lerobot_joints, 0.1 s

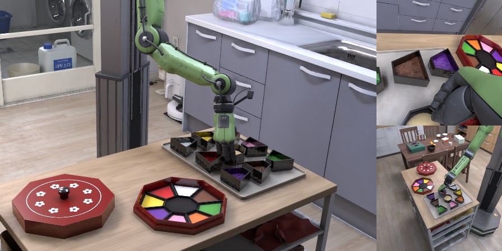R joints 7 20 69 -64 80, 458 -373 44, 8 28 -96, 23 -94 -25, 0, tips 15 40 125, 24 55 125, 7 54 126, -10 40 64. Torso joints 936. Base. Camera 852 -1851 788, -32 86 -39, 93 36 5
{"j1.pos": 7.0, "j2.pos": 20.2, "j3.pos": 68.8, "j4.pos": -63.9, "j5.pos": 79.6, "grip.pos": 0, "thumb_x.pos": 15.3, "thumb_y.pos": 39.7, "thumb_z.pos": 124.6, "index_x.pos": 23.7, "index_y.pos": 54.5, "index_z.pos": 125.2, "middle_x.pos": 6.6, "middle_y.pos": 54.0, "middle_z.pos": 125.6, "ring_x.pos": -10.1, "ring_y.pos": 40.2, "ring_z.pos": 64.0, "t1.pos": 935.6, "forward.pos": 0.0, "left.pos": 0.0, "turn_left.pos": 0.0}

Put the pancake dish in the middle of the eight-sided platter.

{"j1.pos": 6.3, "j2.pos": 20.7, "j3.pos": 71.8, "j4.pos": -66.3, "j5.pos": 79.9, "grip.pos": 0, "thumb_x.pos": 16.3, "thumb_y.pos": 50.7, "thumb_z.pos": 120.6, "index_x.pos": 22.7, "index_y.pos": 49.5, "index_z.pos": 123.2, "middle_x.pos": 6.1, "middle_y.pos": 49.3, "middle_z.pos": 123.3, "ring_x.pos": -10.1, "ring_y.pos": 40.2, "ring_z.pos": 61.0, "t1.pos": 935.6, "forward.pos": 0.0, "left.pos": 0.0, "turn_left.pos": 0.0}
